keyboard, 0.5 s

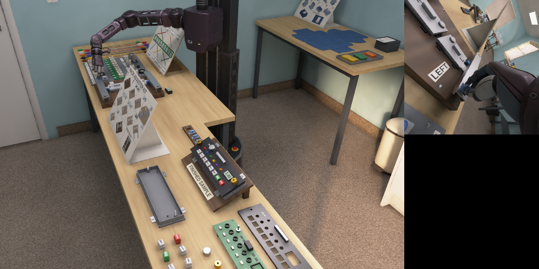R -598 860 1918, -18 96 -20, 42 -10 -90, 3, tips 13 33 104, 20 49 106, 4 48 105, -8 34 48, -17 32 45. Base. Camera 1707, 0 55 83, 100 0 0

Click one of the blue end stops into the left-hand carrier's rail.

> a4 r4 x3
